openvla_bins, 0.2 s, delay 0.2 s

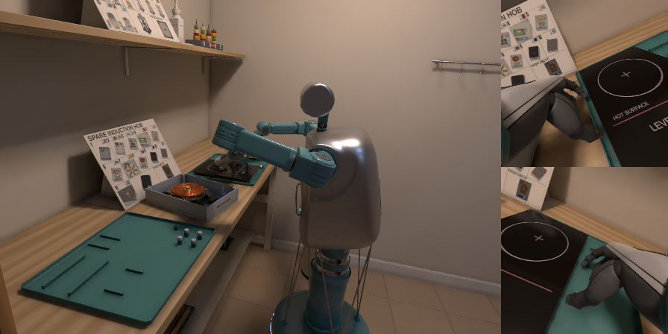R -59 -33 1637, -14 99 -2, -94 -13 31, 39, tips 16 7 125, 23 87 125, 5 34 76. L -123 37 1393, 2 78 62, 98 11 -17, 41, tips 17 -7 124, 23 -91 125, 6 -35 76. Base. Camera 529, 6 -95 -32

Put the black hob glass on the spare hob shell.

128 130 129 128 128 128 103 128 128 128 128 128 128 128 128 128 128 130 129 128 128 128 110 128 128 128 128 128 128 128 128 128 128 128 128
